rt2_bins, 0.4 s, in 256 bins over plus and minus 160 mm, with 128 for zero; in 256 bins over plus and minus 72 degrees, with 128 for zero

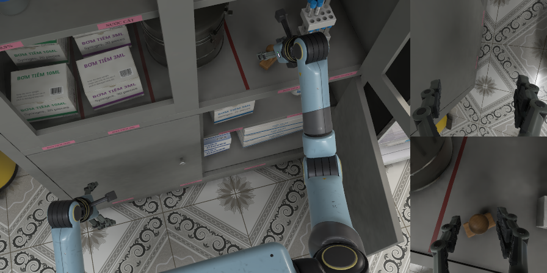R 738 -338 755, 59 14 -80, 24 -97 0, 58. L 491 250 516, 29 -26 -92, -96 -11 -27, 104. Camera 82 20 1787, 39 -9 -91, -26 -97 -1

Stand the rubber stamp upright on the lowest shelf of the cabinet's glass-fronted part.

0 90 119 157 129 127 128 113 128 128 128 128 128 128 0
